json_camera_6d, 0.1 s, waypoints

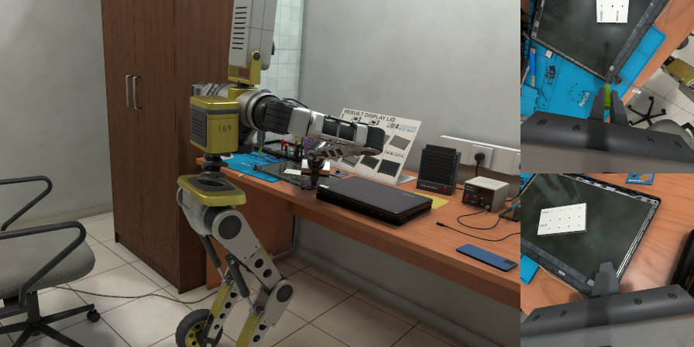R 221 35 1813, 4 57 82, 99 10 -11, 0. L 3 -133 1965, -6 95 30, -48 24 -84, 10. Base. Camera 1320, 4 -96 -29
{"right": {"position": [0.221, 0.035, 1.813], "rotation": [0.143, -0.818, 0.557, 0.989, 0.097, -0.111], "gripper": 0.000}, "left": {"position": [0.003, -0.133, 1.965], "rotation": [0.873, 0.201, -0.444, -0.483, 0.238, -0.842], "gripper": 0.010}, "base": [0.000, 0.000, 0.000]}

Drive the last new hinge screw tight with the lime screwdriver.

{"right": {"position": [0.222, 0.035, 1.814], "rotation": [0.144, -0.817, 0.558, 0.989, 0.098, -0.112], "gripper": 0.000}, "left": {"position": [0.003, -0.127, 1.967], "rotation": [0.869, 0.200, -0.453, -0.492, 0.235, -0.839], "gripper": 0.000}, "base": [0.000, 0.000, 0.000]}
